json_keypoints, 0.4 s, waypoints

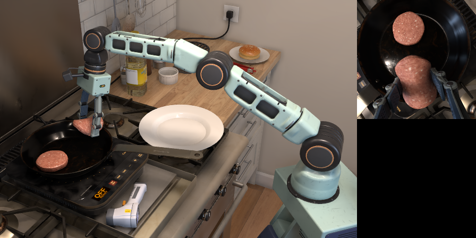R 626 -366 1087, 20 10 -97, 41 -91 -1, 61. Camera 704 828 1878, -25 -80 -55, -96 29 1
{"arm": {"points": [601.4, -377.3, 1203.8, 609.3, -328.6, 1087.2, 642.3, -403.0, 1086.7]}}

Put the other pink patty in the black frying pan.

{"arm": {"points": [616.0, -372.6, 1150.2, 630.5, -323.1, 1034.6, 659.8, -398.2, 1034.2]}}
